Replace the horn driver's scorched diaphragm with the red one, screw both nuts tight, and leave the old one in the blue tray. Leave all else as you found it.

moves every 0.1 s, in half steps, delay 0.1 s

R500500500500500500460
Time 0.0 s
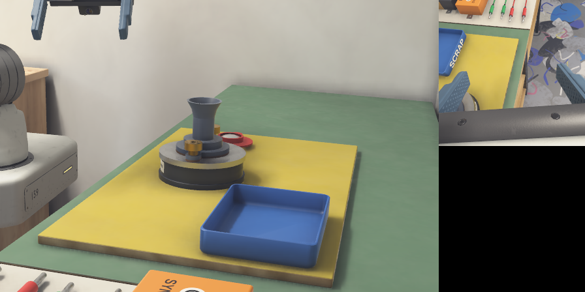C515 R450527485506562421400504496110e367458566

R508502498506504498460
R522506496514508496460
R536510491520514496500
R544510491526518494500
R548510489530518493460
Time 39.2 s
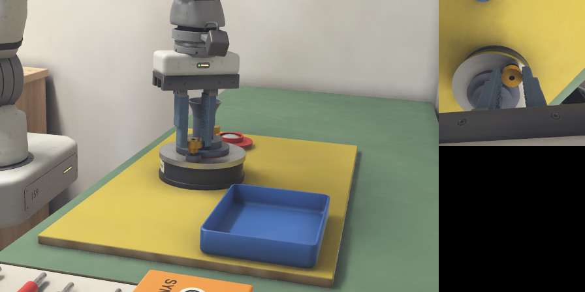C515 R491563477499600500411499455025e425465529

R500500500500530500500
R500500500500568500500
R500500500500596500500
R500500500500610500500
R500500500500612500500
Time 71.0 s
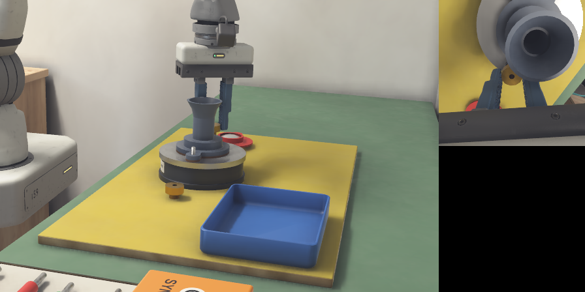C515 R497563503500600500406500466025e423462539

R502500498498488500504
R502500498498530500500
R500500500500570500500
R500500500502596500500
R500500500502608498500
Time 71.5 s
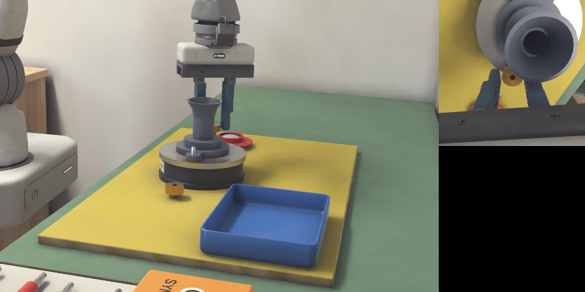C515 R498563502500600500401500485029e424462539

R500500500500612500500
R498498500500612500500
R500500500500606500500
R500500500500584500500
R500500500500554500471
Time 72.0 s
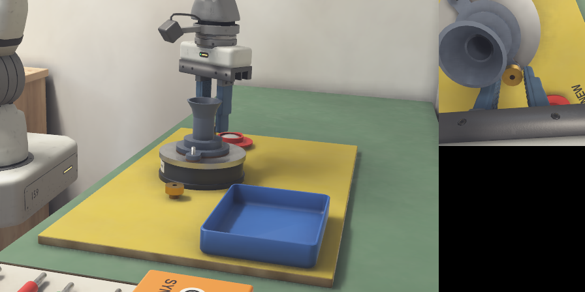C515 R498563502500600500433500574029e423462539

R500500500500510500500
R500498500500470500500
R500498498500430500500
R500498498500402500500
R500498498500390500500
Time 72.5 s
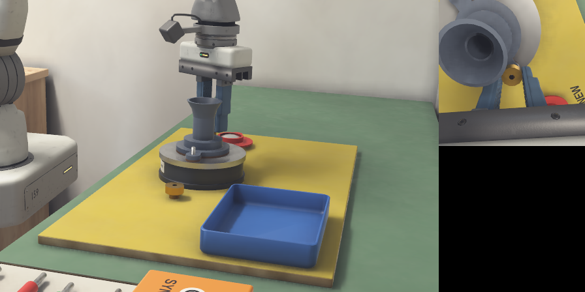C515 R498563503500600500420500560025e424462539

R500498498498388500500
R500500498498386500500
R502500498500390500500
R502500498500416500500
R502500498498446500510
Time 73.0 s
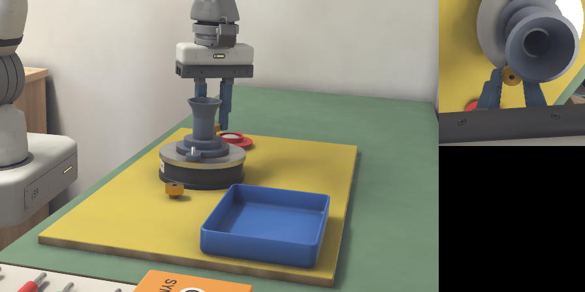C515 R497563503500600500406500465025e424462539

R502500498498488500504
R502500498500530500500
R502500498500570500500
R500500500500596500500
R500498502500608500500
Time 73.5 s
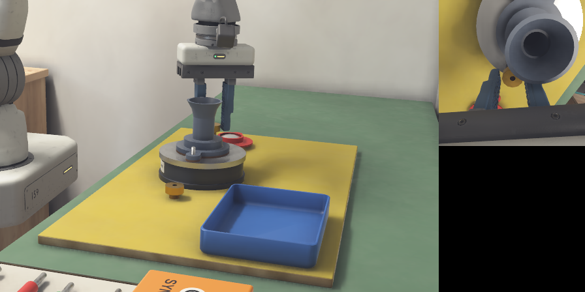C515 R498563502500600500401500485029e424462539

R500498500500612500500
R500500500500612500500
R498500500500606500500
R498500500500584500500
R500500500500558498500
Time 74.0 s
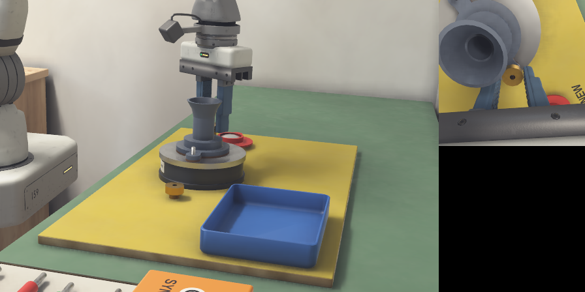C515 R498563502500600500433500574029e424462539

R500500500500530500500
hold
R500500500500500500500
hold
R500498500500496500471
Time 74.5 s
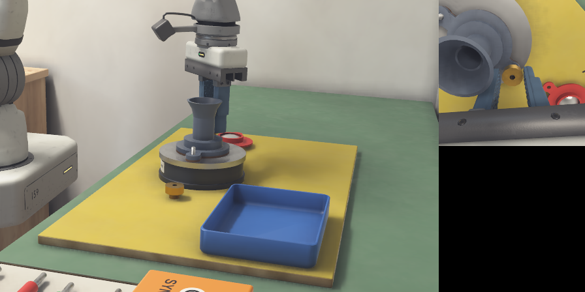C515 R498563502500600500448500586029e424462539

R500498500500480500500
R500500500500460500500
R500500500500430500500
R500500500500404500500
R500500500500392500500
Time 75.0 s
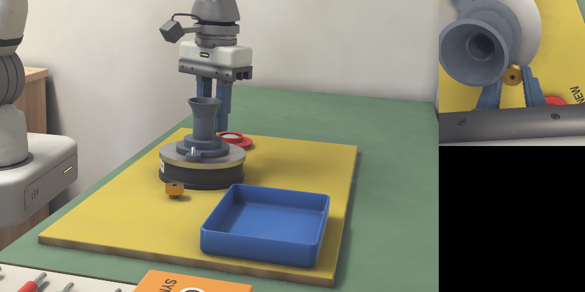C515 R497563502500600500419500559024e424462539

R500500500498388500500
R502500500498388500500
R502500500500394500500
R502500500500416500500
R502500500500446500510
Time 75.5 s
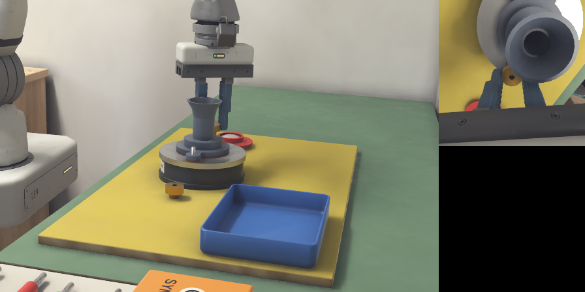C515 R497563502500600500406500465023e423462539

R502500500500490500506
R502500500500530500500
R502500500500570500500
R500500500500598500500
R498500500500610500500
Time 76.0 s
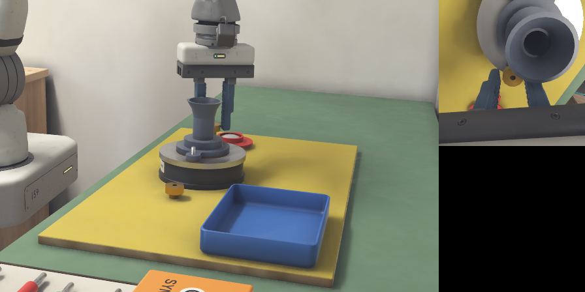C515 R498563502500600500401500485029e424462539

R500500500500612500500
R500500500500612500500
R500500500500606500500
R500500500500584500500
R500498500500554498471
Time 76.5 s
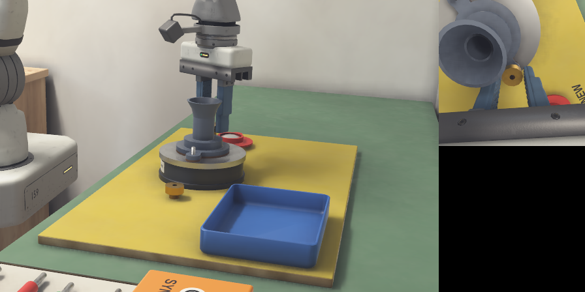C515 R498563502500600500433500574029e424462539

R500498500500510500500
R498500500500468500500
R500502500500430500500
R500502498500404500500
R500502498500390500500
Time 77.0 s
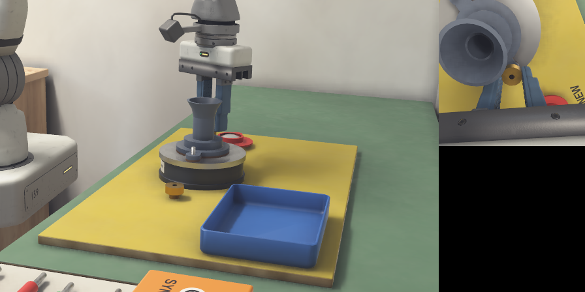C515 R498563503500600500420500560024e423462539

R500502498500386500500
R500502498498386500500
R502502498498392500500
R502502498498414500500
R502502498500444500510
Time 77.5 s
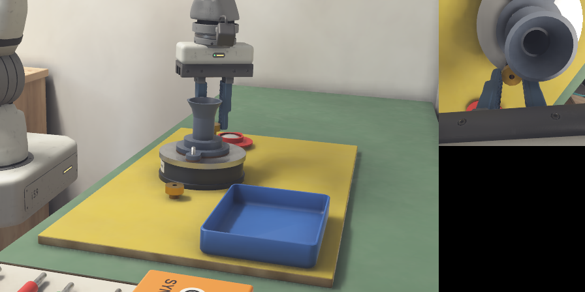C515 R497563503500600500406500466024e423462539

R502502498500488500505
R502502498500528500500
R502502500500568500500
R500500500500596500500
R500498500500608500500
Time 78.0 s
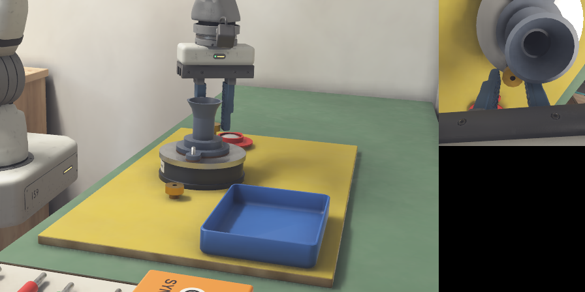C515 R498563502500600500401500485029e424462539

R500500500500612500500
R500500500500612500500
R498500500500606500500
R500498500500584500500
R500500500500554500471
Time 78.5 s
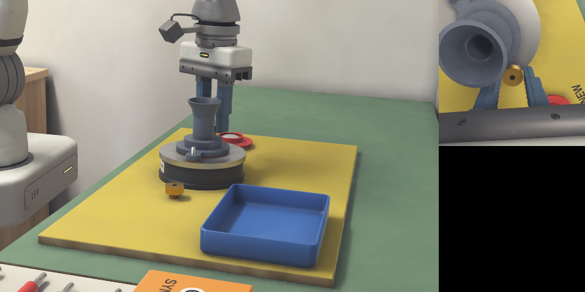C515 R498563502500600500433500574029e424462539

R500500500500510500500
R500500500500470500500
R500498500500430500500
R500498498500402500500
R500498498500390500500
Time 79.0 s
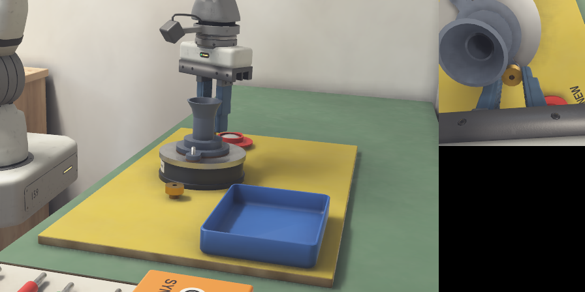C515 R498563503500600500419500559025e424462539

R500498498498388500500
R500498498498388500500
R502500498500392500500
R502500498500416500500
R502500498498446500510
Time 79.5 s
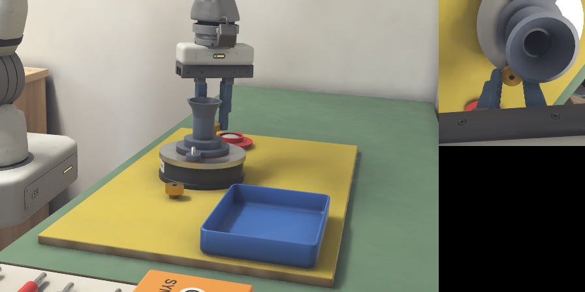C515 R497563503500600500406500465025e424462539

R502500498498490500505
R502500498500530500500
R500500500500570500500
R498498500500598500500
R500498502500610498500
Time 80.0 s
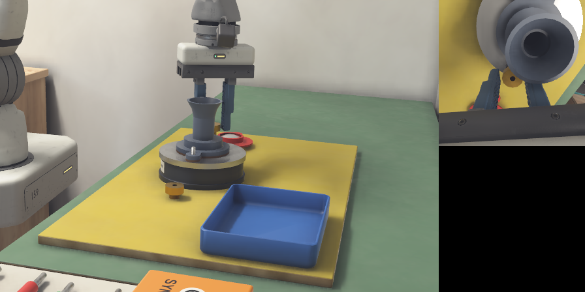C515 R498563502500600500401500485030e424462539

R500500500500612498500
R500500500500610500500
R500500500502606500500
R500500500500584500500
R498500500500556500500
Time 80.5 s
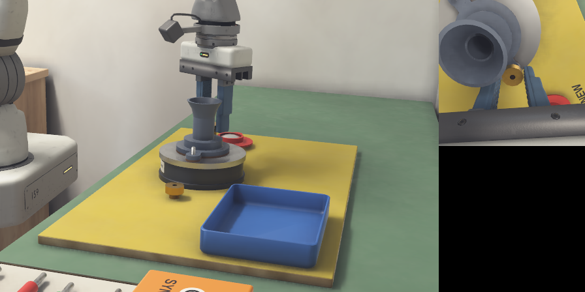C515 R498563502500600500433500574030e424462539

R500500500500528500500
R500500500500510500500
hold
hold
R500498500500480500471
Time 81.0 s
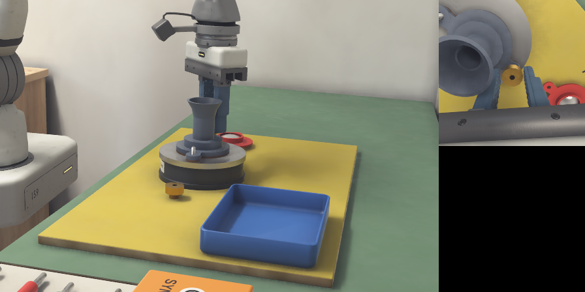C515 R498563502500600499448500586030e424462539

R500498500500458500500
R500500500500428500500
R500500498500404500500
R500500498500392500500
R500500498500388500500
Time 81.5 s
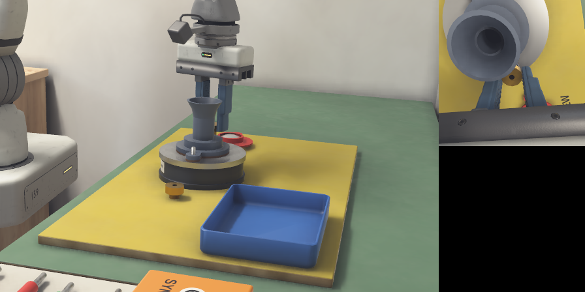C515 R498563503500600500409500542025e424462539

R500500498498388500500
R500500498498394500500
R502500498498416500500
R502500498500446500510
R502500498500488500504
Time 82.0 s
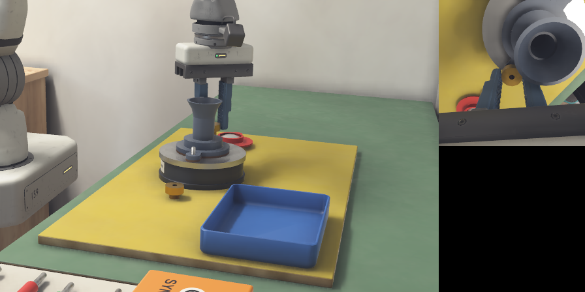C515 R497563503500600500410500456025e423462539

R502500498498530500500
R500500500498570500500
R500500500500596500500
R500500500502608500500
R500500500500612500500
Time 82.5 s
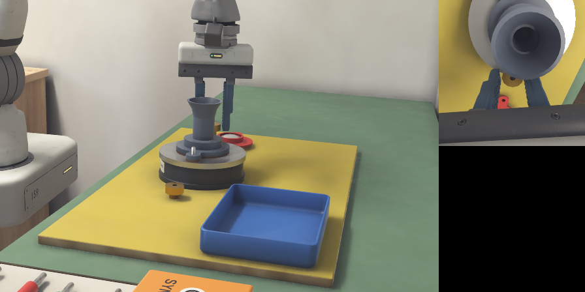C515 R498563502500600500400500504029e424462539

R498500500500612500500
R500500500500608498500
R500500500500584498500
R500498502500554500471
R500498500500510500500
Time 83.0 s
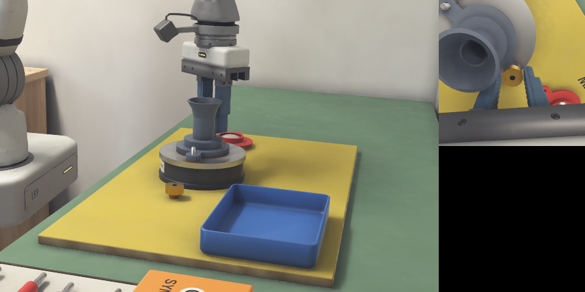C515 R498563502500600499441501581029e423462539

R500500500500470500500
R500500500500430500500
R500500500500402502500
R500500498500390502500
R500500498500388500500
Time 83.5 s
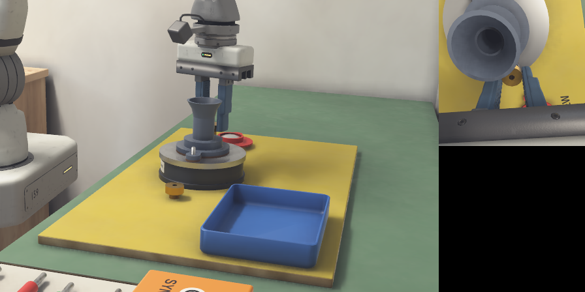C515 R498563503500600500409500542025e423462539

R500500498500388500500
R502500498500394500500
R502500498498416500500
R502500498498446500510
R502500498500490500504
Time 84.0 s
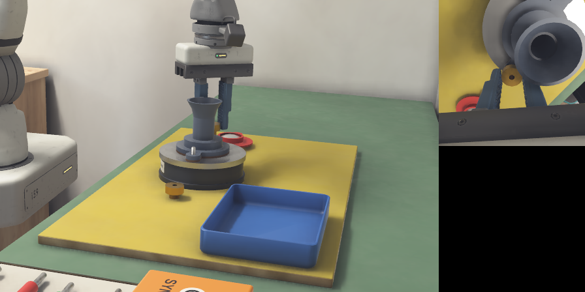C515 R497563503500600500411500455025e423462539

R500500500500530500500
R500500500500570500500
R500500500500598500500
R500500500500610500500
R498500500500612500500
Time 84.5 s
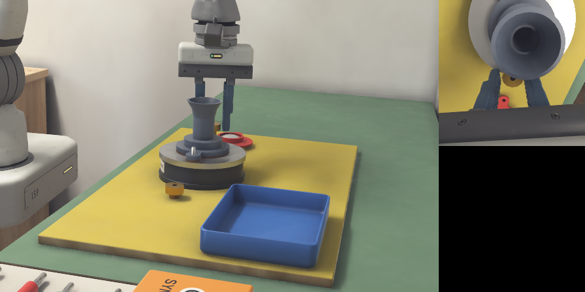C515 R498563502500600500400500505029e424462539

R498498500500612500500
R500500500500606500500
R500500500500584500500
R500500500500554500471
R500500500500510500500
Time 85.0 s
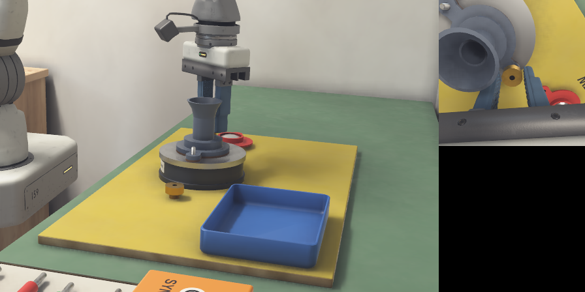C515 R498563502500600499441500581029e424462539

R500500500500468500500
R500498500500430500500
R500498500500404500500
R500496498500390500500
R500496498500388500500
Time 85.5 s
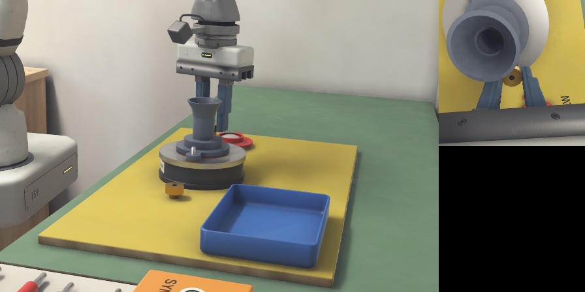C515 R498563502500600500409500542024e424462539

R500496498500388500500
R502494498500394500500
R500494500498416500500
R500496500498444500500
R500498500500470500500
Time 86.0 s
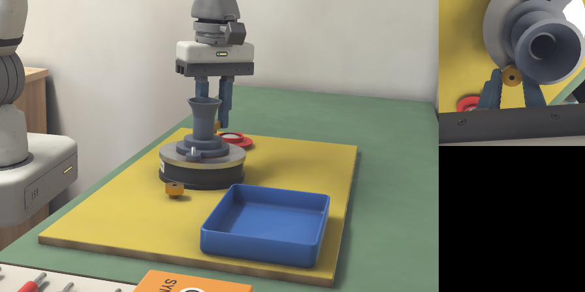C515 R498562502500600499411500455024e423462539

hold
hold
hold
R500488500
R498478502
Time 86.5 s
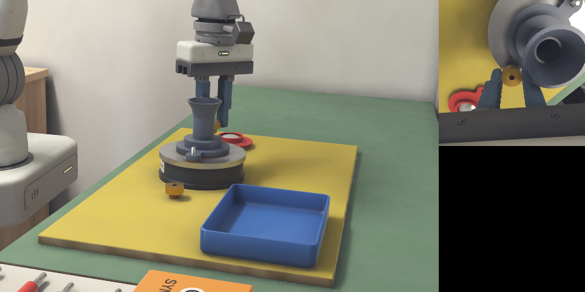C515 R498562502500600500415500448024e423462539

R492474514
R484482528
R477514542
R471548549
R475564542
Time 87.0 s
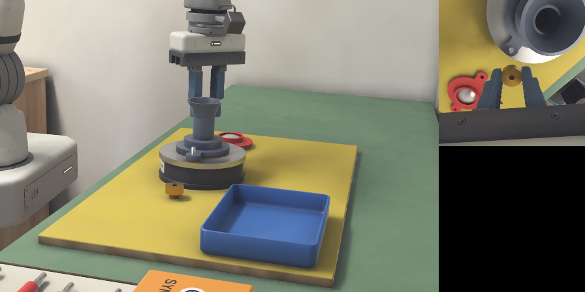C515 R494561509500600499415500448024e419460543

R481562532
R488550518
R494534508
R498516502
hold
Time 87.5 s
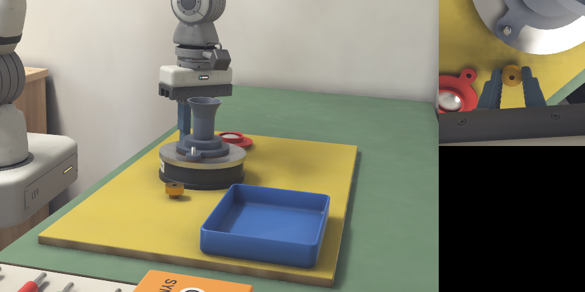C515 R490574515500600500415500448024e420460544

hold
R500508500
R500514500
R500512500
hold
hold
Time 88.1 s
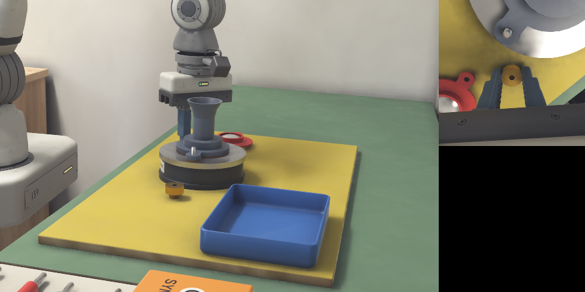C515 R490576515500600500415500448024e422461543

R500500500500500500510
R500500500500500500509
hold
hold
hold
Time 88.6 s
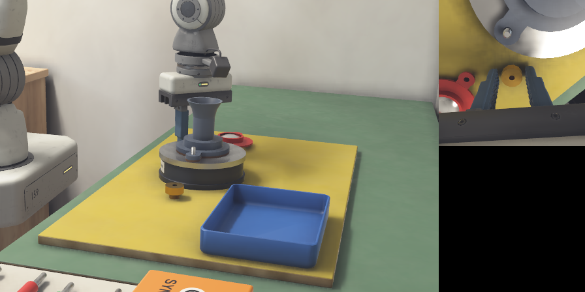C515 R490576515500600500415500448033e422461543

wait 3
R500484500498500498500
R500466496496500496527
R498446488486502492500
R500438478476504488500
R500440474470504485500
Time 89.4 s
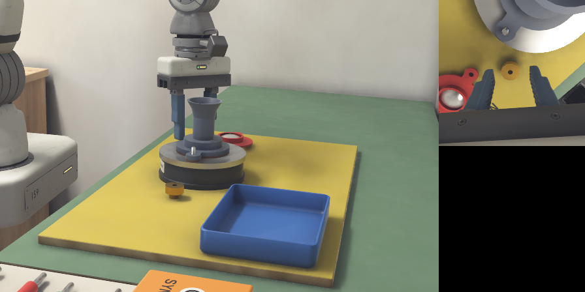C515 R490568513504600492414500449048e417459545

R502448474468504483500
R502452474468504483500
R500456472468506483500
R500458472468506483500
R500460474468504483500
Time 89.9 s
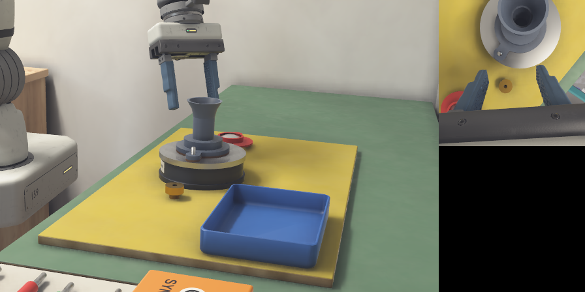C515 R490555506518591463412499453060e403456552

R502460474468504483500
R502462472468504483500
R502470472472504484500
R504478474476504486500
R502490484486502492500
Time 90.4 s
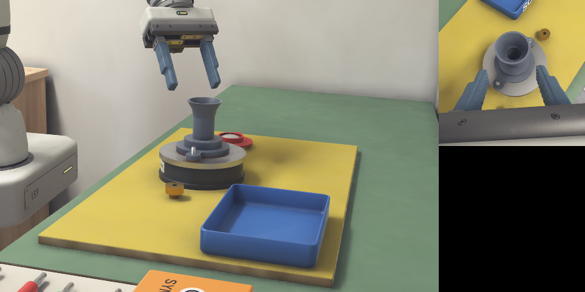C515 R490545499529574439410500456060e396455554

hold
hold
R504514492
R508530486498500500500
R512550478
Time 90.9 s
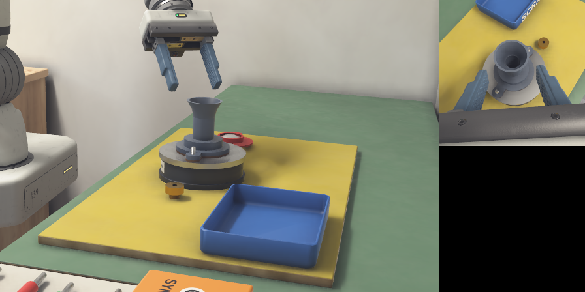C515 R491547497531571436410500457060e396455554

R514558472498500500491
R514552472
R510538478
R508524482
R508516484
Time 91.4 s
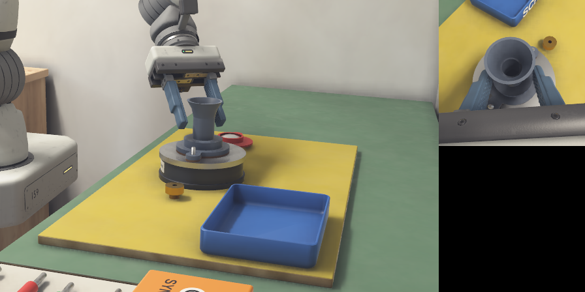C515 R494559490531570435410499457051e409457550

R504510490
hold
hold
R500498500500500500460
R500498500500500500460
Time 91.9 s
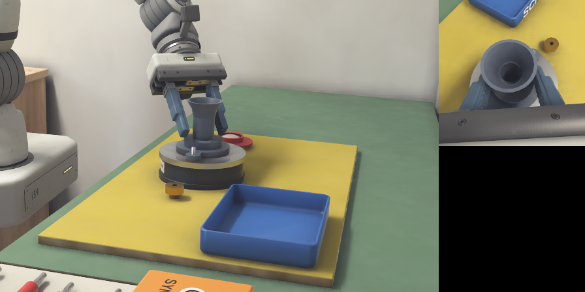C515 R495561488531570435410499457051e412457548

R500498500500500498460
R500498500500500500460
R500498500500500500465
hold
hold
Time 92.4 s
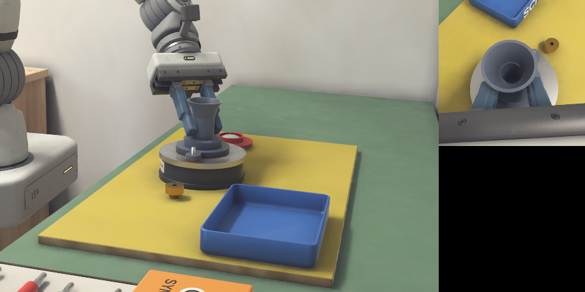C515 R495561488531570435410500457031e411457548

R500490500
R500482500
R500480502
R500484500
R500490500
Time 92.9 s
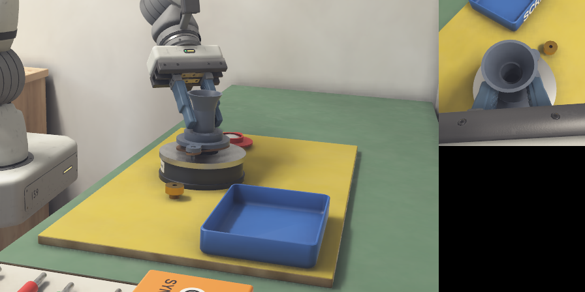C515 R495558489531570436410500457031e410457549

hold
hold
hold
R500494498498504500500
R500490498498508500500
R500488496498512500500
